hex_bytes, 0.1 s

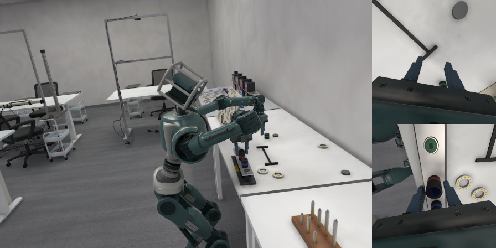R 234 640 1319, 0 100 0, 99 0 12, 42. L 394 636 1580, -1 100 0, -50 -1 87, 49. Base. Camera 747, -3 32 95, 99 11 0

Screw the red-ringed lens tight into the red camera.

7F97FA8087FB80055C9E68008008008008008008E3800800800
